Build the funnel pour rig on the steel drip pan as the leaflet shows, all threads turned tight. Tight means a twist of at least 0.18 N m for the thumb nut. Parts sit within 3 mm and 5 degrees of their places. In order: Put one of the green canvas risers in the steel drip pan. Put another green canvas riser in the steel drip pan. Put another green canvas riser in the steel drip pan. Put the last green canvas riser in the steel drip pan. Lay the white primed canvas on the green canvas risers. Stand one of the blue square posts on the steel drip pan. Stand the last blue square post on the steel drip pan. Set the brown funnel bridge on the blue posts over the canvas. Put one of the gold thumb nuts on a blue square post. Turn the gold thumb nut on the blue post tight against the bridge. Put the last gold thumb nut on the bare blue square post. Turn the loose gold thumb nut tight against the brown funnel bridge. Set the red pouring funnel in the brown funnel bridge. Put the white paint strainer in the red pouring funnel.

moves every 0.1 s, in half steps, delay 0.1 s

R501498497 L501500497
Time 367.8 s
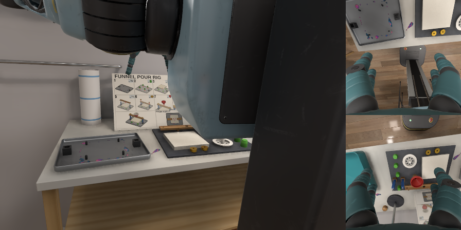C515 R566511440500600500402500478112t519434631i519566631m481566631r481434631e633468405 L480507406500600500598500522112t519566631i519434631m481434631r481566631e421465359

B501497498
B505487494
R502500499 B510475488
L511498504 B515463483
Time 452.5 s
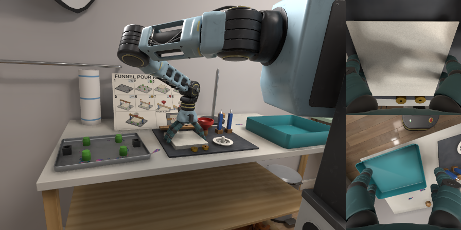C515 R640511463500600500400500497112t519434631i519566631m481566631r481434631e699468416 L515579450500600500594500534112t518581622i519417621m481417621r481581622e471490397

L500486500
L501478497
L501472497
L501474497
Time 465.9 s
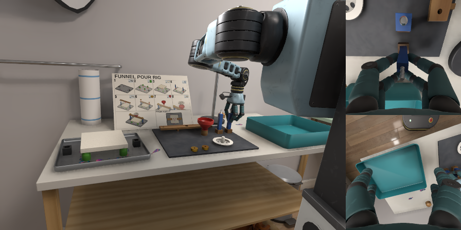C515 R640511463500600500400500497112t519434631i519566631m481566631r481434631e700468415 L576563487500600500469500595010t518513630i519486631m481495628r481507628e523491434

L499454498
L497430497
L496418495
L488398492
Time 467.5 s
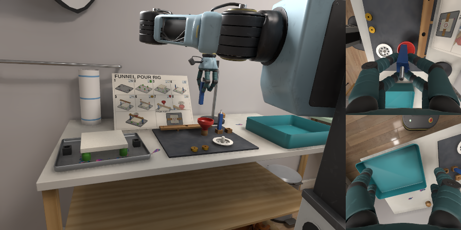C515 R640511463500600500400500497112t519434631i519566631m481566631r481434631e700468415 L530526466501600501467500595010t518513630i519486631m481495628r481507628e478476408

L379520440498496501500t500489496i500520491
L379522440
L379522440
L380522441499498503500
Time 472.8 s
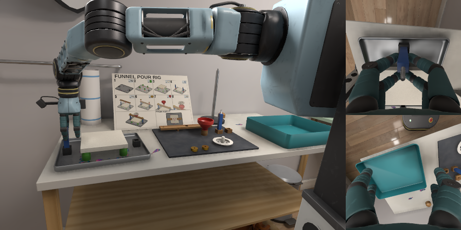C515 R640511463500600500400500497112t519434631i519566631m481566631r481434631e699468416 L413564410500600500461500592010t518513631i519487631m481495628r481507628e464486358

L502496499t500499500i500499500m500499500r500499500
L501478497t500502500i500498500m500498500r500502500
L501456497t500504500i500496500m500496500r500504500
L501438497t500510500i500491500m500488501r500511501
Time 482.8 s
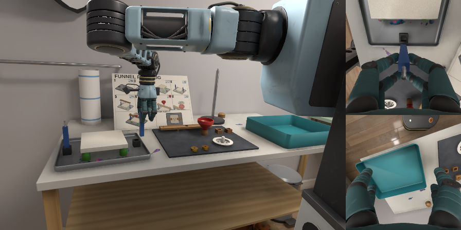C515 R640511463500600500400500497112t519434631i519566631m481566631r481434631e699468415 L474554436500600500461500592010t518514630i519487630m481494628r481506628e463484361

L483504490
L465510485e502506486
L468514486e504508489
L483514492
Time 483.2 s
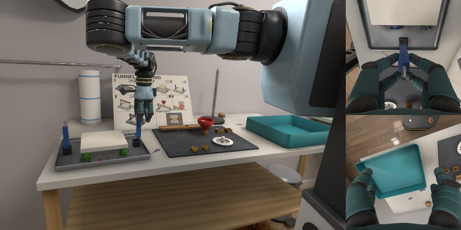C515 R640511463500600500400500497112t519434631i519566631m481566631r481434631e699468415 L469556434500600500461500592010t518514630i519487630m481494628r481506628e464485359

L497512497
L502512499
L504514498
L501518497
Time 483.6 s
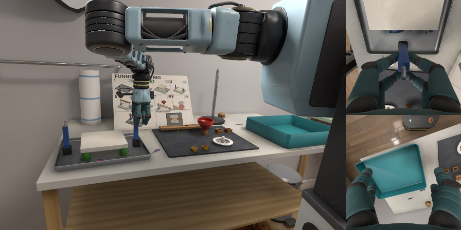C515 R640511463500600500400500497112t519434631i519566631m481566631r481434631e699468415 L469558434500600500461500592010t518513630i519487630m481494628r481506628e464485360

L501526497
L499534498
L499534498
L498530496
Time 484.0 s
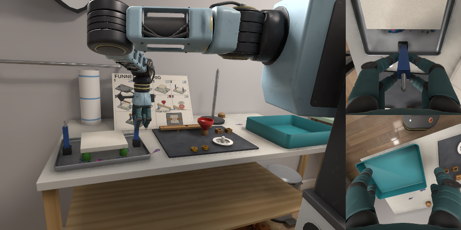C515 R640511463500600500400500497112t519434631i519566631m481566631r481434631e699468416 L469562434499600500461500592010t518513630i519487630m481494628r481506628e464485361

L498520496
hold
hold
hold
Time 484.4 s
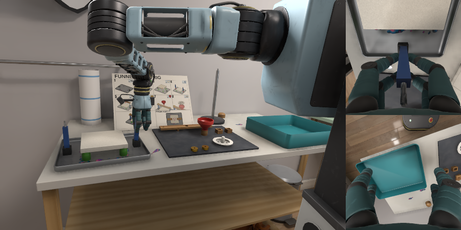C515 R641511463500600500400500497112t519434631i519566631m481566631r481434631e699468416 L469563434499600500461500592010t518513630i519487630m481494628r481506628e463485362

L498498496
L498490496
L498490496
Li500517492
hold
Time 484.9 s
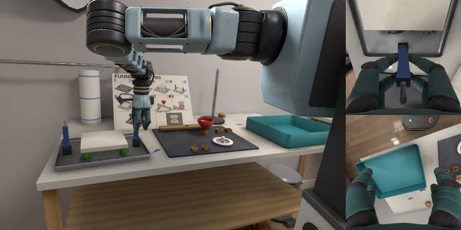C515 R640511463500600500400500497112t519434631i519566631m481566631r481434631e699468415 L468562434500600500461500592010t518513630i519487630m481494628r481506628e464485361

L504496498
hold
hold
hold
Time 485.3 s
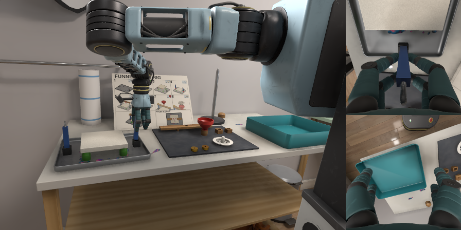C515 R640511463500600500400500497112t519434631i519566631m481566631r481434631e699468415 L469562434500600500461500592010t518513630i519487630m481494628r481506628e464485361

L502498499
L504498498
hold
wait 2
L501496497503500492500
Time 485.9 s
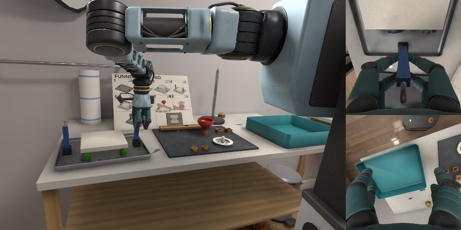C515 R640511463500600500400500497112t519434631i519566631m481566631r481434631e699468415 L469562434500600500461500592010t518513630i519487630m481494628r481506628e464485361

L499496498505500487500
L499498498
L501506497504500494500
L501510497
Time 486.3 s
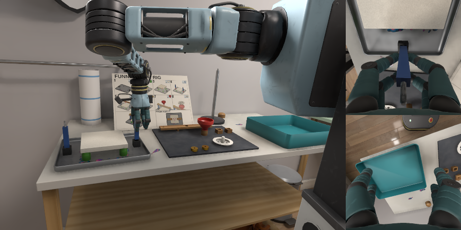C515 R640511463500600500400500497112t519434631i519566631m481566631r481434631e699468415 L469562434506600502461500592010t518513630i519487630m481494628r481506628e464485359

L501512497
hold
hold
hold
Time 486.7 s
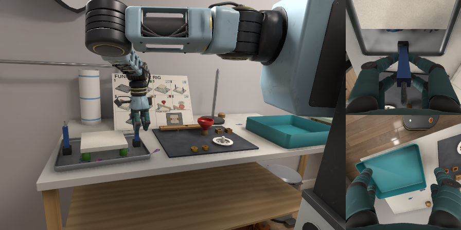C515 R640511463500600500400500497112t519434631i519566631m481566631r481434631e699468415 L469564434507600503461500592010t518513630i519487630m481494628r481506628e464485360

hold
L501506497
L501514497
L499520498
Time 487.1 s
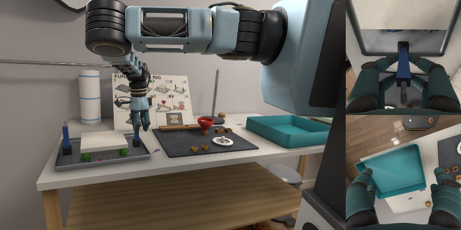C515 R640511463500600500400500497112t519434631i519566631m481566631r481434631e699468415 L469565434507600503461500592010t518513630i519487630m481494628r481506628e464485360

L501520497
L501518497
L502514499
L501508497
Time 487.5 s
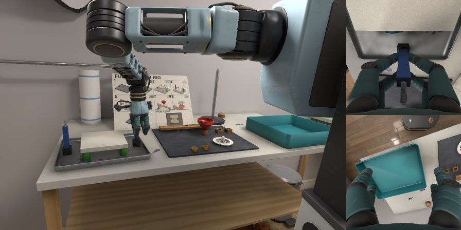C515 R640511463500600500400500497112t519434631i519566631m481566631r481434631e699468415 L469569434507600503461500592010t518513630i519487630m481494628r481506628e463485361

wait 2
Lt500491497i500518492
hold
Lt500493497i500513494m500506497r500494497
Lt500497499i500505498m500502499r500498499
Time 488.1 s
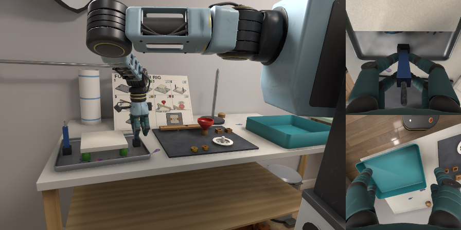C515 R640511463500600500400500497112t519434631i519566631m481566631r481434631e699468416 L469569434506600503461500592011t518514630i519487630m481494628r481506628e463485361

L502496499t500501500i500499500m500499500r500501500
L502478499t500503500i500497500m500497500r500503500
L502458499t500505500i500495500m500495500r500505500
L501440497t500518500i500482500m500480502r500520502
L501432497i500482500m500477503r500523503
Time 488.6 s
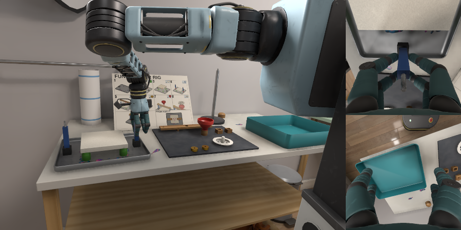C515 R640511463500600500400500497112t519434631i519566631m481566631r481434631e699468415 L469563434506600503461500592025t518521631i519480631m481487628r481513628e464484359

L501428497i500486500m500480502r500520502
L502428499t500505500m500488501r500512501e503502492
L503428501e501504493
L508430508e500504504
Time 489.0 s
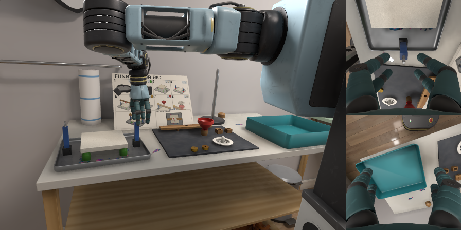C515 R640511463500600500400500497112t519434631i519566631m481566631r481434631e699468415 L469549434506600503461499592051t518534631i519466631m481467631r481533631e464484356

L531444530498502501500
L555464556
L574494579497504503500
L583522588
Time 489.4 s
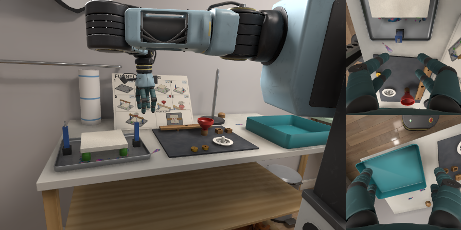C515 R640511463500600500400500497112t519434631i519566631m481566631r481434631e699468416 L476544442505600502462500593051t518534631i519466631m481467631r481533631e463484366

L584538592500504504500r500501500
L585544589502504504500
L585544589502504504500
L585544589501504502500
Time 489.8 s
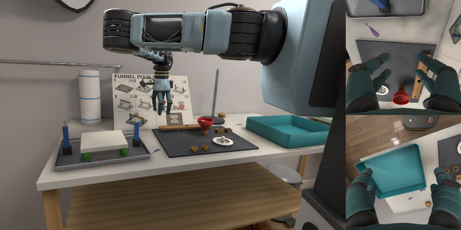C515 R640511463500600500400500497112t519434631i519566631m481566631r481434631e699468415 L491551459503600501465501594051t518534631i519466631m481467631r481534631e466484386

L584544592501504502500e550504618
L584546592501504502500
L583544590502504504500
L578542583502504504500
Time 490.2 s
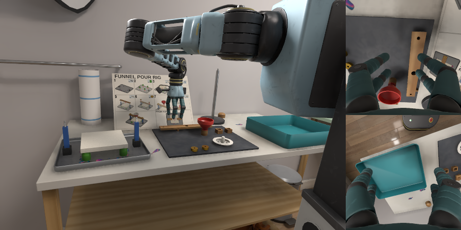C515 R640511463500600500400500497112t519434631i519566631m481566631r481434631e699468415 L506559476502600499467501594051t518534631i519466631m481467631r481534631e477485407

L566534569502504504500
L549526551
L528514529
hold
